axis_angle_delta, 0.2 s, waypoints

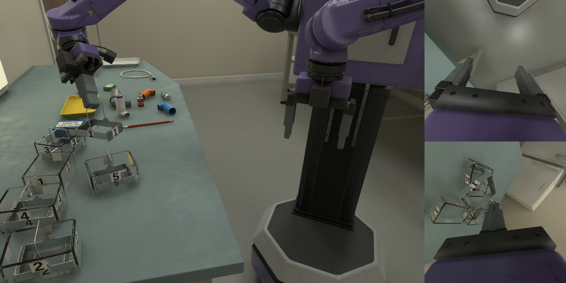R 539 -528 186, 42 59 -69, -10 79 61, 1. L 420 -60 146, 0 0 -100, 0 100 0, 94. Camera 1010 -24 431, -80 -36 -47, -41 91 0

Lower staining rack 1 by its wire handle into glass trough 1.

right position: 3.7 -3.8 -0.7; rotation: 0.00 0.00 -1.00 29.4; gripper: 0.0
left position: 0.0 0.0 0.0
